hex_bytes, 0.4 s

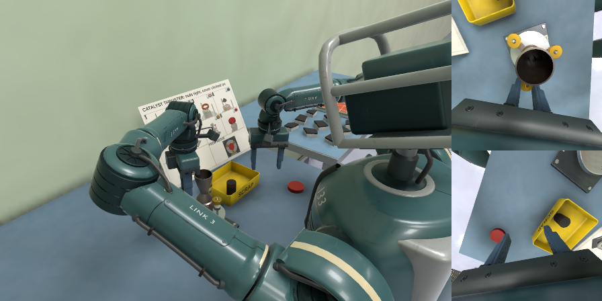R 125 542 844, -1 100 0, -100 -1 -8, 68. L -103 510 682, -1 100 0, 36 0 -93, 22. Base. Camera 672, 0 50 86, 100 0 0

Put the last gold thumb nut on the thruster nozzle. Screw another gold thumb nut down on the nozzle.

71C53593A80580647C60A8187F2811800800800E35800800800
